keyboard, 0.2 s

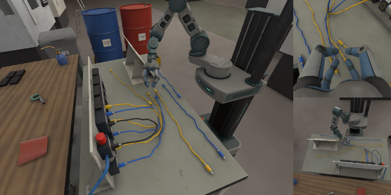R -7 541 766, -10 75 -66, -62 47 62, 34, tips 0 -26 158, 26 0 158, 0 26 158, -26 0 158. Base. Camera 632, -4 65 76, 100 6 0

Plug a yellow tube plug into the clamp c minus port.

> a1 f2 s4 q2
